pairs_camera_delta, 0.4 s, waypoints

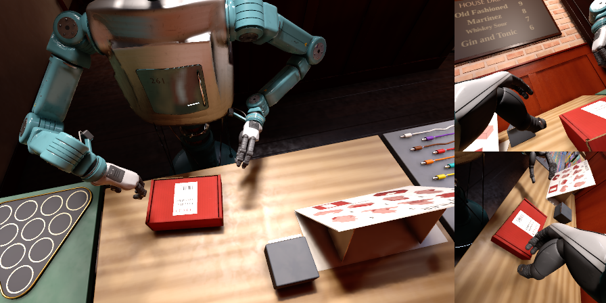R -289 115 705, -22 54 81, 97 19 14, 36, tips 15 21 124, 21 72 125, 4 72 125. L 38 30 758, -33 94 6, -9 -9 99, 60, tips 15 -9 125, 21 -84 126, 4 -84 125. Base. Camera 808, -6 -57 -82

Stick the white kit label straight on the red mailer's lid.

done
